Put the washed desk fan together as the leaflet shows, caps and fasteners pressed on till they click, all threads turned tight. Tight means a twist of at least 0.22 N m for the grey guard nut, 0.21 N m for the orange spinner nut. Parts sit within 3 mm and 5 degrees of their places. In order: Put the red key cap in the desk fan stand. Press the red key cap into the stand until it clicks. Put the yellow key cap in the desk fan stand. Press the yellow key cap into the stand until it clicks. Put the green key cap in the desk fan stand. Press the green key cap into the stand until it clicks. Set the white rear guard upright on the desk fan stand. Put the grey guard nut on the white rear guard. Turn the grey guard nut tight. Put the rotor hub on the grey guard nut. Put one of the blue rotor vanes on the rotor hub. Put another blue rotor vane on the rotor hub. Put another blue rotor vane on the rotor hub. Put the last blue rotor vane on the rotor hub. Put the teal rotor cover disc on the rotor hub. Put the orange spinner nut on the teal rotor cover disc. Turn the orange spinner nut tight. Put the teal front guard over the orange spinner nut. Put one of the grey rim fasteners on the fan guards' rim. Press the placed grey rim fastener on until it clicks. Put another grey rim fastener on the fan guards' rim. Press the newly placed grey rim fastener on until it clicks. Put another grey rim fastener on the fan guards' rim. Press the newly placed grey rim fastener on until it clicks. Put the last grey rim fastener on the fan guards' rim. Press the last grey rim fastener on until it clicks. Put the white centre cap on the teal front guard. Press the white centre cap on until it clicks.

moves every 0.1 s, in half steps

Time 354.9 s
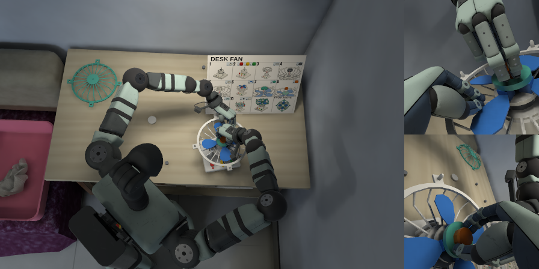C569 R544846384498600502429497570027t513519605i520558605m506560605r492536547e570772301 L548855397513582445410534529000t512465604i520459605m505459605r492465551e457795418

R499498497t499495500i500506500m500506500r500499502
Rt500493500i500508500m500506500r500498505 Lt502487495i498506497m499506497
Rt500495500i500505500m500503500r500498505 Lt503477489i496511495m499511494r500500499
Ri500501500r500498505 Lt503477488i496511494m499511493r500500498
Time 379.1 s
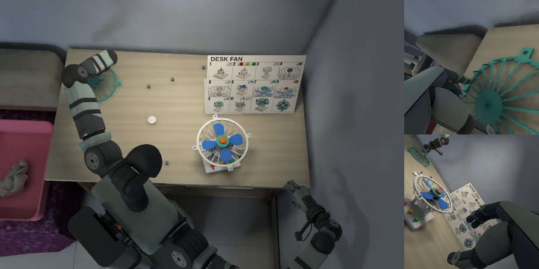C569 R599815320485592536463461584052t513507605i520572605m506572605r492534555e570786234 L395878468500600499595500468061t512510603i513411604m505463563r491467555e407785414

L501544494t500492502i499506502
L499534494t500489502i499510502
L499522497
L499512497t500493500i500505500
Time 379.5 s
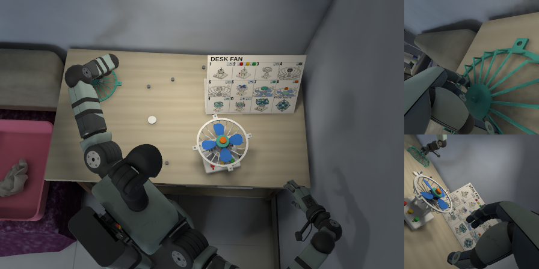C569 R599815320485592536463461584052t513507605i520572605m506572605r492534555e570786234 L395884468500600500595500468050t512503604i512417605m505463563r491467555e408789415

L499506497t500494500i500505500
Li500506500
Lt500494501i500507501
Lt500489501i501512502m500500497r500500498
Lt500487501i501513502
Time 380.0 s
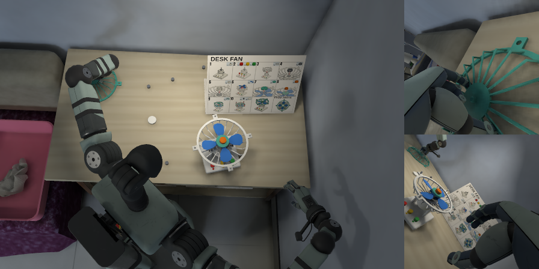C569 R599815320485592536463461584052t513507605i520572605m506572605r492534555e570786234 L395885468500600500595500468046t513500604i512420605m505463561r491467554e409789416

Lr500500497
Lm500500497
Lr500500498
hold
L498498499m500500497r500500498
L502476504500502500500
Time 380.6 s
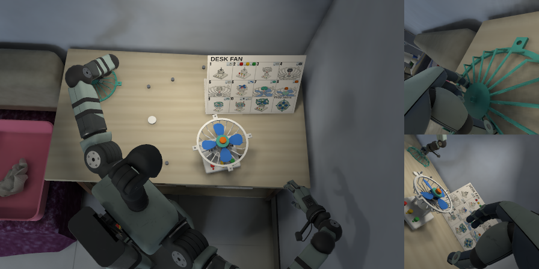C569 R599815320485592536463461584052t513507605i520572605m506572605r492534555e570786234 L395885468500600500595500468044t513499604i512422605m505463557r492467551e409789416

L512448507500506500500r500500498
L544426513500520500500m500500498r500499498
L577418512500532500500
L599420500499540502500
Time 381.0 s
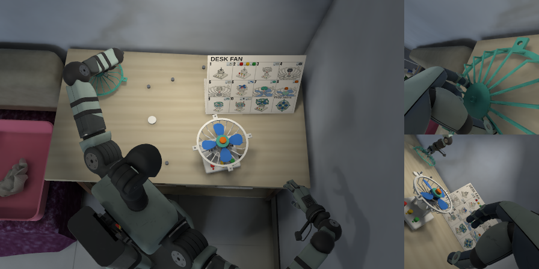C569 R599815320485592536463461584052t513507605i520572605m506572605r492534555e570786234 L407870470500600500588500453044t512499604i513422605m505463554r491466549e410780413

L608428485500546500500m500499499r500499499e512448484
L609436471500550500500e505452480
L609442464500554500500
L609446457500556500500
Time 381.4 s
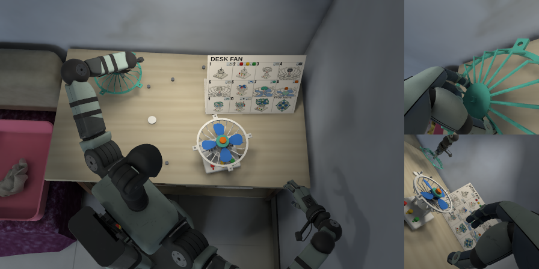C569 R599815320485592536463461584052t513507605i520572605m506572605r492534555e570786234 L427858466499600500568500427044t512499604i513422605m505462553r491465548e411770409

L613448454500558500500r500499499
L613452450500560500500
L611456446500562500500
L609458445498564499500e505476484
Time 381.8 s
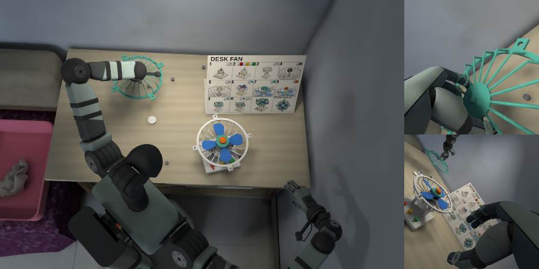C569 R599815320484592536463461584052t513507605i520572605m506572605r492534555e570786234 L455847454499600500525500403044t512499604i513422605m505462553r491464547e415761404

L608458442498566499500
L609460441498566499500
L609464438500566500500
L607466437500566500500
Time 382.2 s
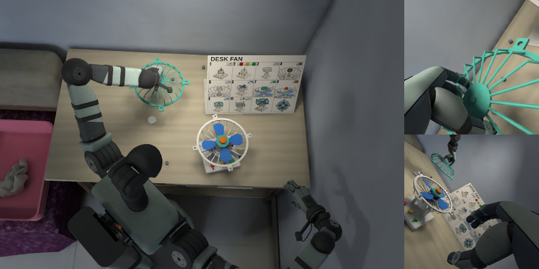C569 R599815320485592536463461584052t513507605i520572605m506572605r492534555e570786234 L478839442499600500476500403044t512499604i513422606m505462553r491464547e417756401

L608466435499568497500
L608468432499566497500e523494500
L604470430498564499500
L604474430500564500500
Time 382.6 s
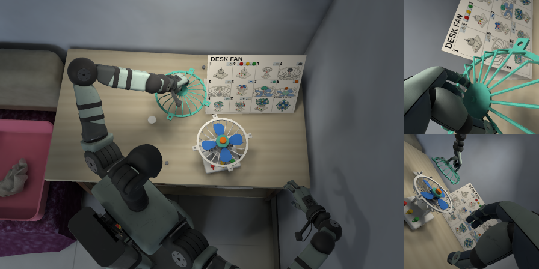C569 R599815320485592536463461584052t513507605i520572605m506572605r492534555e570786234 L498833429499600500438500421044t512499604i513422606m505462553r491464547e423753400

L605474429500562500500
L604478423498560499500
L600480421498558499500
L596486416499556497500
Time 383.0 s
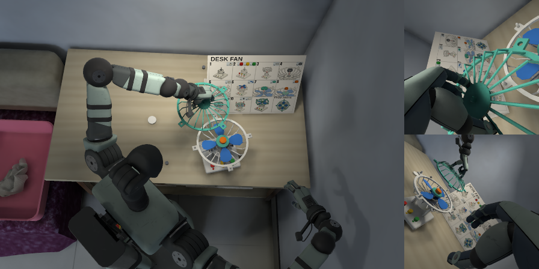C569 R599815320485592536463461584052t513507605i520572605m506572605r492534555e570786234 L524829411499600500408499461044t512499604i513422606m505462553r491464547e435751399

L594492412499552497500
L587502408498548499500e579510494
L576510408500544500500e575514492
L550518418501534498500
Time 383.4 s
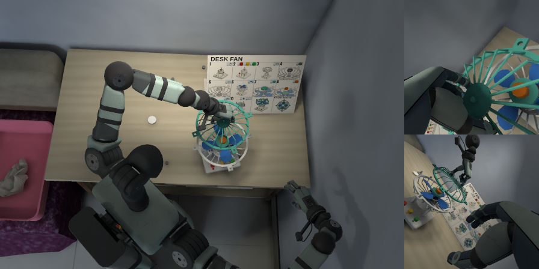C569 R599815320484592536463461584052t513507605i520572605m506572605r492534555e570786234 L542830392499600501400499494044t512499604i513422606m505462553r491464547e451752397

L525524436499524497500
L506522457498516499500
L495518474498510499500
L492512486
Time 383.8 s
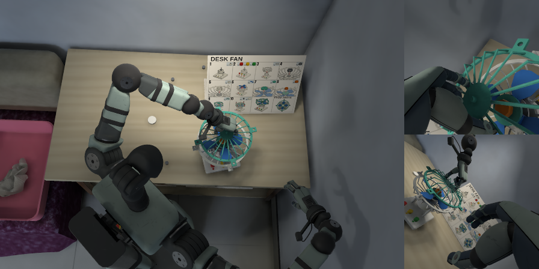C569 R599815320485592536463461584052t513507605i520572605m506572605r492534555e570786234 L544834384500600500400500505044t512499604i513422606m505462553r491464547e457753396

L493508493500502500500
L495502497500502500500
hold
hold
hold
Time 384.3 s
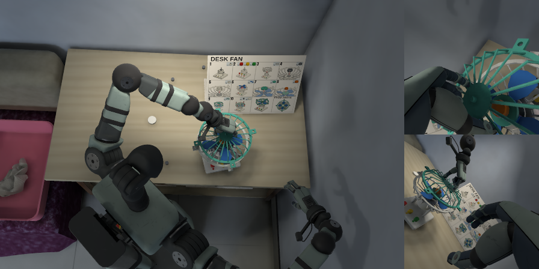C569 R599815320484592536463461584052t513507605i520572605m506572605r492534555e570786234 L543835383500600500400500506044t512499604i513422606m505462553r491464547e457753397

hold
L496500502
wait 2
L497498501
hold
L497498501
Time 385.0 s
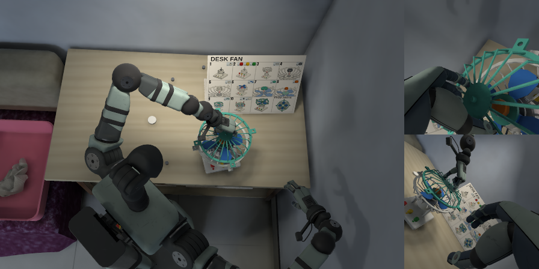C569 R599815320484592536463461584052t513507605i520572605m506572605r492534555e570786234 L543835383500600500400500506044t512499604i513422606m505462553r491464547e457754397

L496502500
L492508498497498501500
L490512496
L490514496497498501500
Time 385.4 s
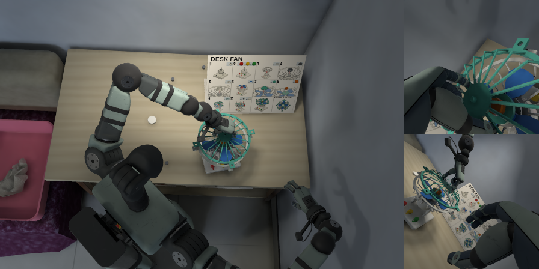C569 R599815320484592536463461584052t513507605i520572605m506572605r492534555e570786234 L542837383499600499400499505044t512499604i513422606m505462553r491464547e457754397

L492512498497498501500
L494510499
L496508500
L497508501
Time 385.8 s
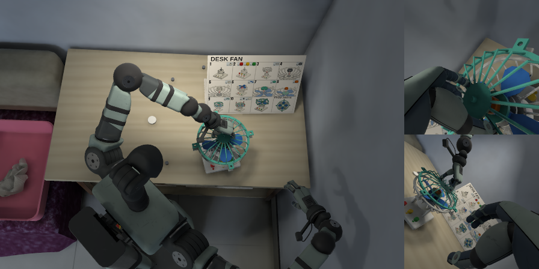C569 R599815320484592536463461584052t513507605i520572605m506572605r492534555e570786234 L542840383499600498400499504044t512499604i513422606m505462553r491464547e457755398

L497510501
L497512501
L498516499
L497522498
